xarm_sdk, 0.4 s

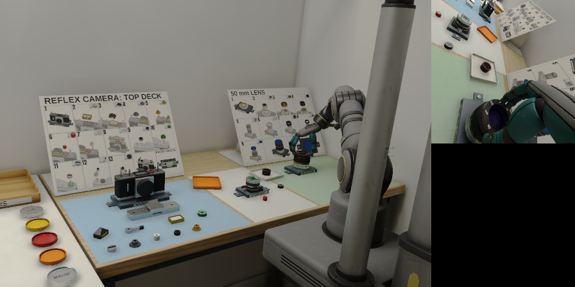R 517 -278 71, 0 1 -100, 60 80 1, 50, tips 12 8 104, 18 71 106, 3 71 105. Base. Camera -488 790 499, 80 -54 -28, -55 -84 6
arm.set_servo_cartesian([516.9, -278.0, 71.0, 179.6, -0.1, 143.4])
arm.set_gripper_position(527)
arm.move_thumb(12.0, 8.5, 104.5)
arm.move_index(17.7, 71.1, 105.5)
arm.move_middle(3.4, 71.0, 105.1)
base.move(0.0, 0.0, 0.0)

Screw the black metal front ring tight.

arm.set_servo_cartesian([517.8, -277.7, 70.5, 179.6, -0.1, 124.7])
arm.set_gripper_position(353)
arm.move_thumb(14.9, 37.7, 98.5)
arm.move_index(17.6, 52.9, 102.5)
arm.move_middle(3.4, 59.8, 103.1)
